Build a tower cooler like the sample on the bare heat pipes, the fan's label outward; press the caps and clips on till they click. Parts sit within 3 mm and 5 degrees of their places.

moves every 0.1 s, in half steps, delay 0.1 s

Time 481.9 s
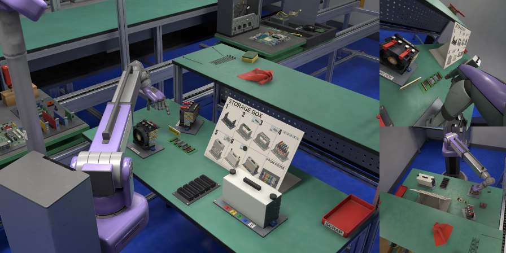C531 R464748701500600500589500453065t515490622i516603619m506537588r491532581l481533573e437698685

Rr500499498l501500499 B500502500
R505498495 B500503500
R505498495r500500498l501500499 B500503500
R506498492 B501503500
R508496492 B501504500
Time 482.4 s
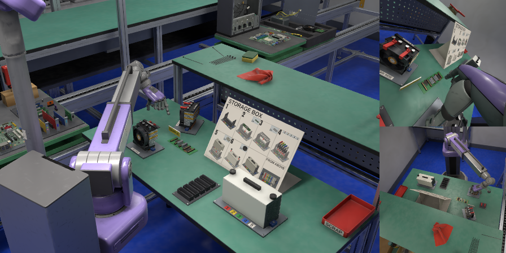C531 R464748701500600500589500454065t515490622i516603619m506537587r491531579l482533571e437698685

R510498491 B500505500
R508498492 B500506500
R510496489 B500506500
R512496491 B501507500
R514498490 B501507500
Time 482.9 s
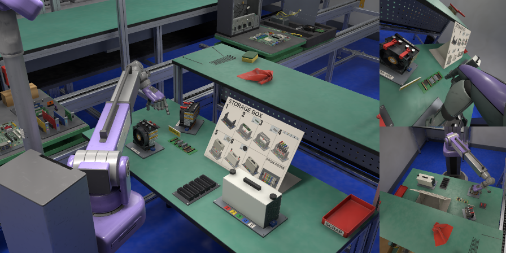C531 R463748701500600500589500454065t515490622i516603619m506537587r491532578l482532571e436698685

R514498488 B501508500
R515498488 B501508500
R515496486 B501509500
R517498485 B500510500
R517498485 B500510500
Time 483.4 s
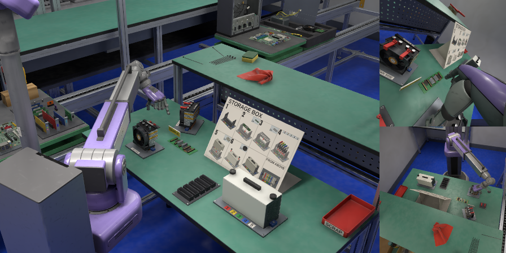C531 R464748701500600500589500453065t515490622i516603619m506537587r491532578l482532571e436698685

R517498485 B501511500
R519498485 B501511500
R521498484 B501512500
R520496482 B501512500
R522496482 B501513500
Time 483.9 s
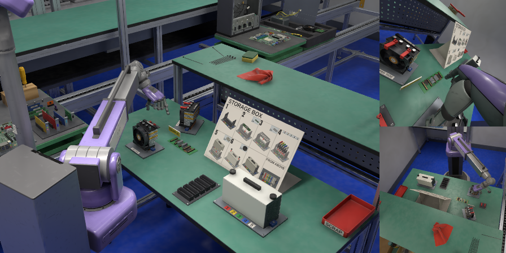C531 R463748701500600500589500454065t515490622i516603619m506537587r491532578l482532571e435698686

R522498482 B501513500
R522498482 B501514500
R524498481 B501514500
R524498481 B501515500
R526498479 B502515500
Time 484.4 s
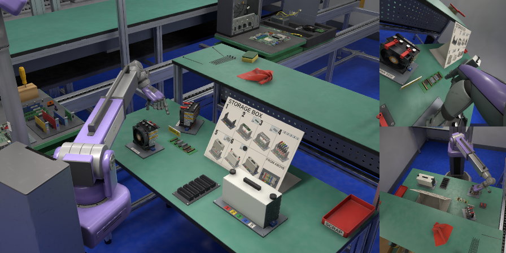C531 R463748702500600500589500454065t515490622i516603619m506537587r491532578l482532571e434698686

R524498480 B502515500
R526498479 B501516500
R528496479 B501516500
R528496479 B501516500
R528498479 B502516500
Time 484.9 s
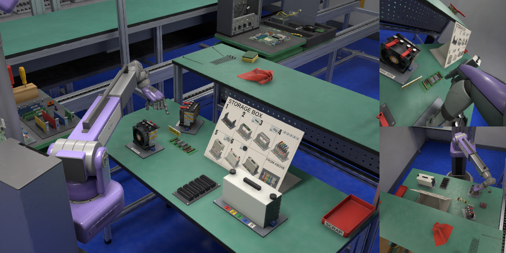C531 R462748702500600500589500454065t515490622i516603619m506537587r491532578l482532571e432698686

R527498477 B502517500
R528498479 B501518500
R529498478 B501517500
R529498476 B501517500
R529498476 B502517500
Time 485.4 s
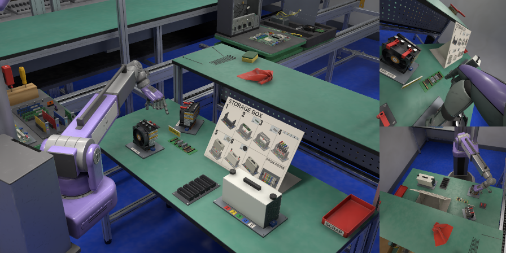C531 R462748702500600500589500454065t515490622i516603619m506537587r491532578l482532571e431698687

R529498476 B502518499
R529498478 B501518500
R529498476 B501518500
R529496476 B501518500
R531498476 B502518500
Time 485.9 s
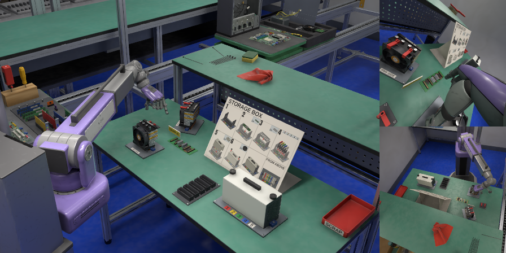C531 R462748702500600500589500454065t515490622i516603619m506537587r491532578l482532571e430698687

R529498476 B502518500
R529498476 B502518500
R531498476 B501518500
R529498478 B501518500
R529498476 B501518500
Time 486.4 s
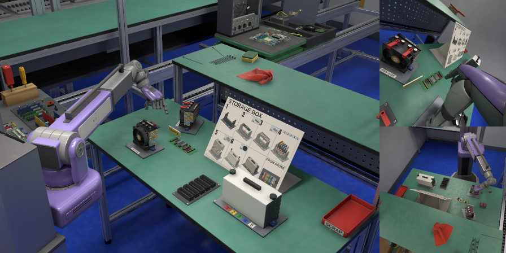C531 R461748703500600500589500453065t515490622i516603619m506537587r491532578l482532571e428698688

R531498476 B502518500
R529498476 B502518500
R529498478 B502518500
R528498479 B501517500
R528498479 B501517500
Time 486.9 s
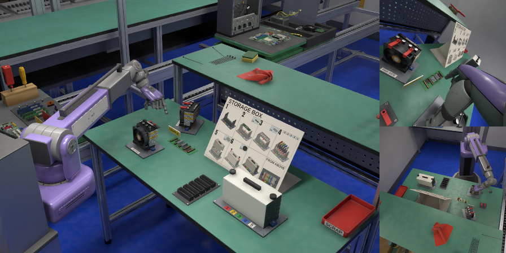C531 R461748703500600500589500453065t515490622i516603619m506537587r491532578l482532571e426698689

R529496476 B501517500
R528498479 B501517500
R526498479 B501516500
R526498479 B502516499
R528498479 B502516499
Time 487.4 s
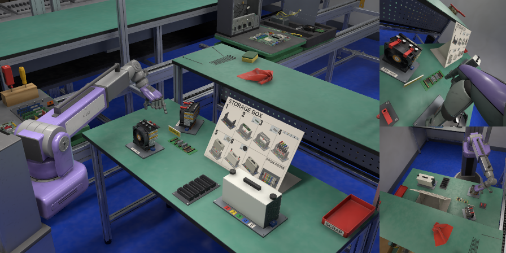C531 R460748703500600500589500453065t515490622i516603619m506537587r491532578l482532571e425698689

R526498479 B501515500
R524498480 B501515501
R524498480 B501515500
R524498481 B501514500
R522498482 B501514500
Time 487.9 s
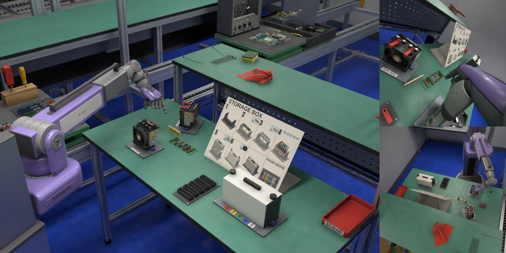C531 R460748703500600500588500453065t515490622i516603619m506537587r491532578l482532571e423698690

R522498482 B502514500
R520498482 B501513500
R521498484 B501512500
R520498482 B501512500
R519498485 B501512500
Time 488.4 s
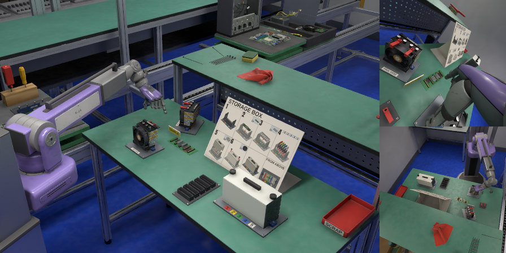C531 R460748704500600500588500453065t515490622i516603619m506537587r491532578l482532571e422698691

R517498485 B501511500
R517498485 B501510500
R517498485 B501510500
R515498486 B501509500
R514498488 B501509500
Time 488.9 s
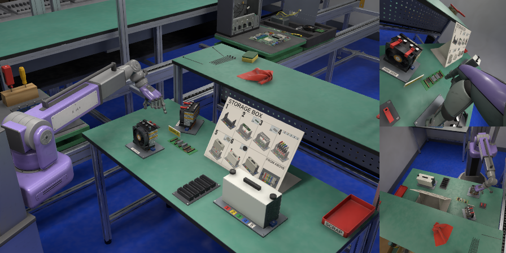C531 R460748704500600500588500453065t515490622i516603619m506537587r491532578l482532571e421698691

R515498488 B500508500
R514498488 B500508500
R512498489 B501507500
R510500491 B501507500
R509500494 B500506500
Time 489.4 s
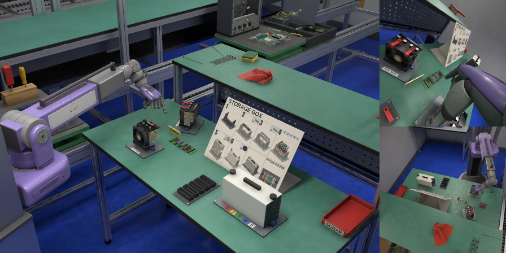C531 R459748704500600500588500453065t515490622i516603619m506537587r491532578l482532571e420698692

R508498492 B500505500
R508496492 B500504500
R508498492 B501504500
hold
R503500495 B500502500
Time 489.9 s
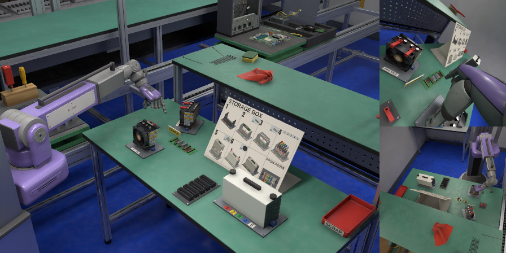C531 R459748704500600500588500453065t515490622i516603619m506537587r491532578l482532571e420698692

R503498495 B500502500
R503498495
R501498498
hold
hold
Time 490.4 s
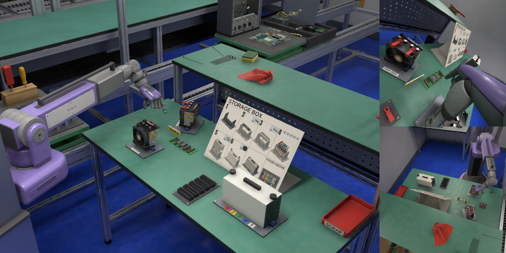C531 R460748704500600500588500453065t515490622i516603619m506537587r491532578l482532571e420698692

hold
R492512517500506500500t500503500i500498501
R484530535500512500500t500507500i500495502
R476548558500520500500t500510500i500492502
R472556569500524500500t500511500i500490503
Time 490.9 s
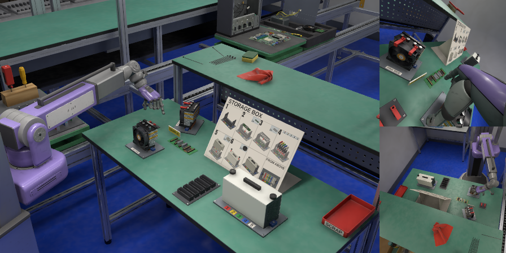C531 R457754710500600500585500447055t515497622i516598620m506537587r491532578l482532571e419703700

R469562574500524500500t500509497i500491500
R468562570500524500500t500511489i500492495
R471562563500522502500t500510487i499492490
R474560558502520501500t500509489i500491486
R479558549502516500500t501509493i501490489
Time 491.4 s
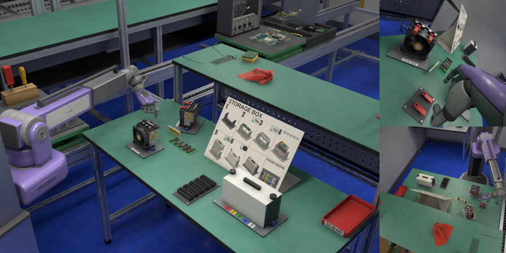C531 R450770728500600500572500431031t516514609i515583612m506537587r491532578l482532571e417717722

R483552537502512500500t501509495i502490493
R489542521500508502500t502510497i502490498
R496528509500504502500t501510498i501494499
Rt500503499i500495500
R500504498t500501500i500495500
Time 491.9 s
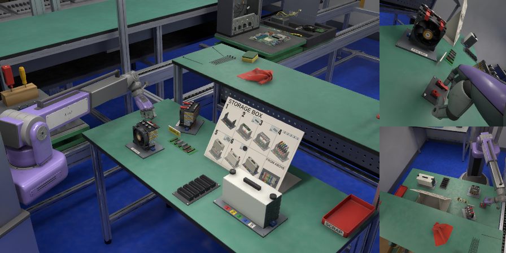C531 R447780734500600500567500426011t517527604i517570605m507537587r491532578l482532571e416725729

hold
Rt500502500
Rt500499499i500498499
Rt500499500i500499500
Rt500501500
Rt500503499i500497498m500499498r500499498l501500499
Rt500502500i500500499m500499500r500500499l501500500
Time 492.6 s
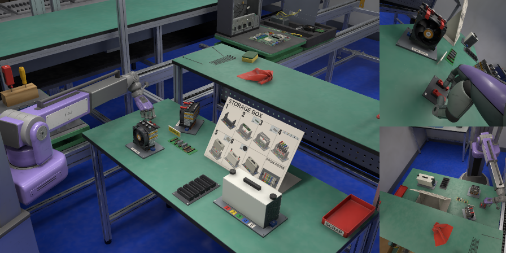C531 R447780734500600500568500426009t517527604i518566605m507537587r491532578l482532571e416725729

Ri500501500
R501498498500502500500m500500501l500500501
R503504497
R505510497501502498500
R503514497
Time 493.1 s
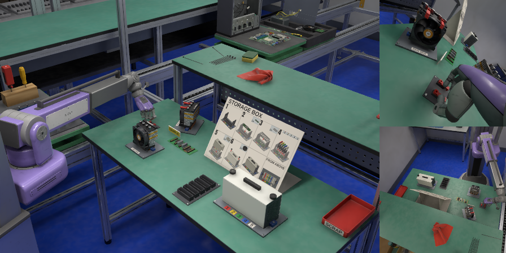C531 R448781734500600500567500426007t517529604i518566605m507536587r491532578l481532570e416726729

R501516498
R500516498
R500516498
R500516498
R500512498
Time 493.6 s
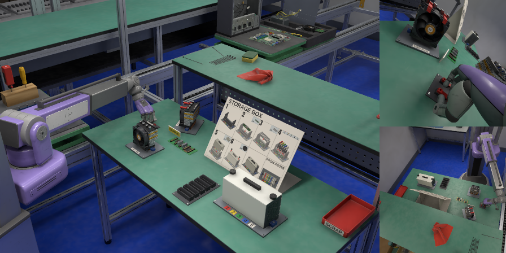C531 R448785734501600500567500425007t517529604i518566605m507536587r491532578l481532570e416730729

hold
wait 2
Rt500503500i500497500
Rt500505500i500495500
hold
R501498498t500503500i501495499
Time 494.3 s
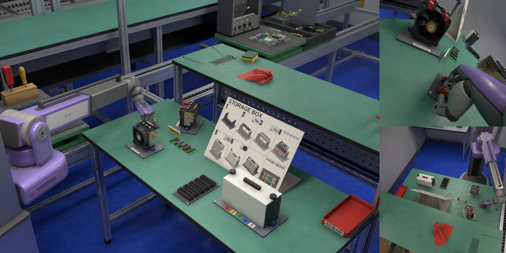C531 R448787734501600500567500425001t517533604i518562605m507536587r491532578l481532570e416731729

Rt500502500i501495499
Rt500502500i501495499
Rt500503500i500495499
Rt500500498i500498498m500500499l501500500
Rt501503497i501497497m500499496r500499496l502500497
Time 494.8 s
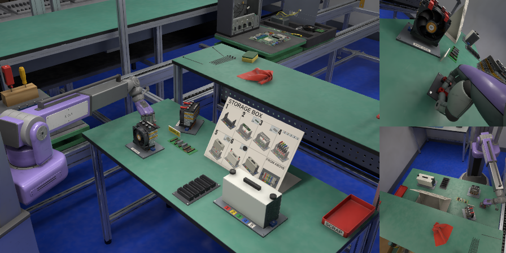C531 R448787734501600500567500425000t517535605i519557604m507536587r491532578l481532570e416731729

Ri501496497m500498496l502499496
Rt501505498i501495498m500498496r500499496
Rm500498496r500499496l502499496
Ri501495497m500498496r500499496l502500496
Rm500499496r500499496l501500496
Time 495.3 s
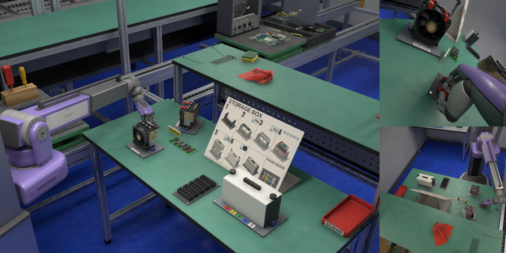C531 R448787734501600500567500425000t518537604i519557604m507533581r491530573l483531565e416731729

Rt500503498m500499496r500499496l501500496
Rm500499496r500498500
Rr500498500
Rr500498499
Rr500499500
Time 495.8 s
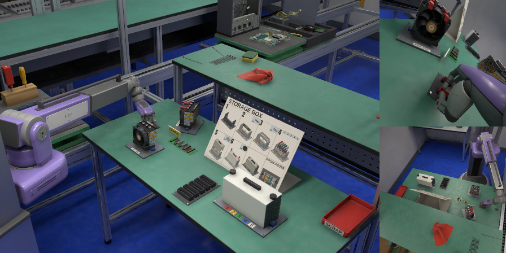C531 R448787734501600500567500425000t518537604i519557604m507532576r492527571l484531560e416731729

hold
Rr500499501
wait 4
R499490496
R499480496
R500474498
R501474498
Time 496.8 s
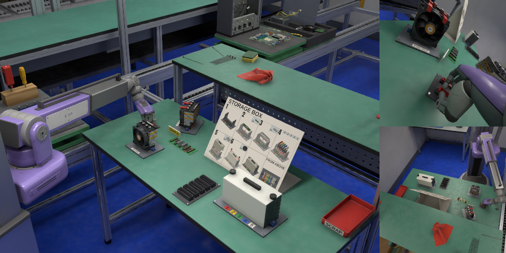C531 R448784734501600500567500425000t518537604i519557604m507532575r492526571l484531560e416729729

R501480498
hold
hold
hold
R500472498
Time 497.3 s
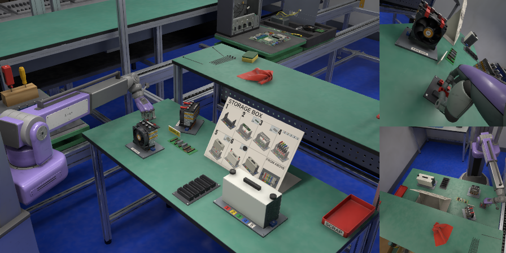C531 R448781734501600500567500425000t518537604i519557604m507532575r492526571l484531560e416727729

R500444494
R499420482
R501414465
R503420439500502502500
R505430416
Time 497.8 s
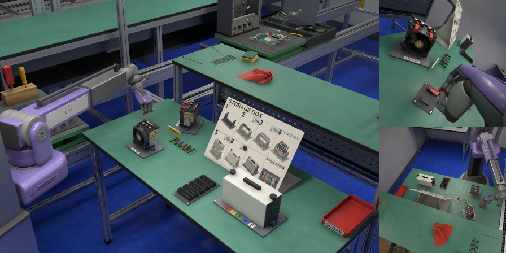C531 R448766730501600501567500425000t518537604i519557604m507532575r492526571l484531560e416715726

R505444398500504500500
R503454390
R504458387500504500500
R504458387502504500500
R506460387
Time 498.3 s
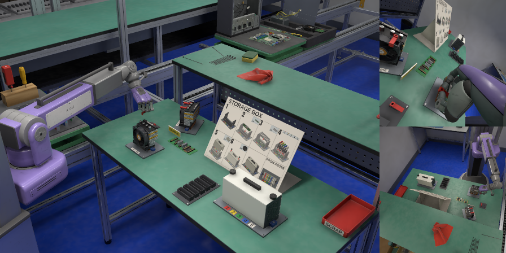C531 R449752701500600502564501423000t518537604i519557604m507532575r492526571l484531560e415701697

R504464387500502500500
R504480396500504500500
R504502410
R502526435
R503542462
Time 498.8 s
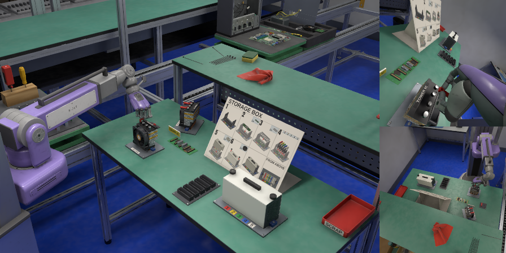C531 R449749679501600503563502422000t518537604i519557604m507532575r492526571l484531560e415698677

R502544483
R500532494
R499518496
hold
hold
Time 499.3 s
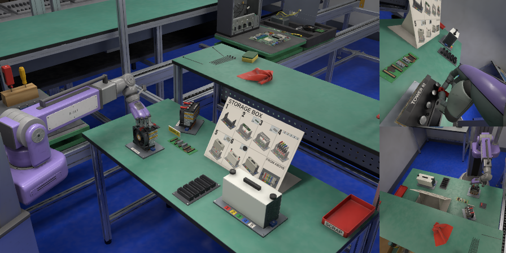C531 R449757675501600502563501422000t518537604i519557604m507532575r492526571l484531560e414705673

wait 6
R502504500502500500500
R504510501
R504512501
R502510500
R500508498
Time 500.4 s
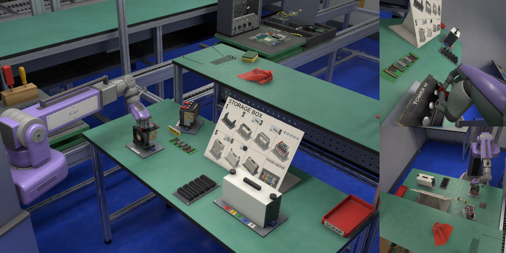C531 R450759676501600503563502422000t518537604i519557604m507532575r492526571l484531560e415706673

R500508498
hold
hold
hold
Rt500501499i500497498r500500501
Rt500500499i500501500r500500501
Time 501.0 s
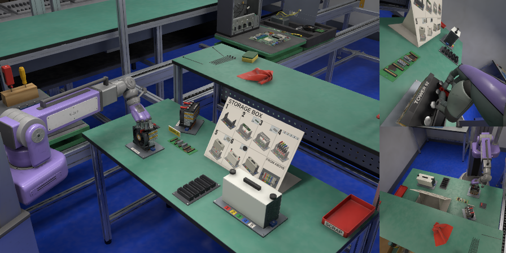C531 R450760676501600503563502422000t518537604i519557604m507532575r492526571l484531560e415708673

Rt500499500r500500499
Rr500500499
Rt500498500i500501500
hold
R500500500t500494501i499505501m500500501r500500501l500500501
